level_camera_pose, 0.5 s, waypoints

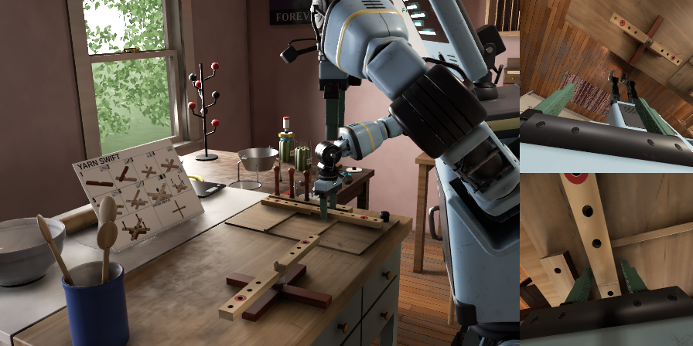R 216 613 1659, 1 100 0, -58 0 -82, 52. L 134 180 938, 0 100 0, 24 0 97, 110. Base. Camera 645, -1 27 96, 100 3 0
R554653665501600500442500418052 L534545484500600500524500597110 B500500500

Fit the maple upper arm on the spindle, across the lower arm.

R554654665501600500442500418012
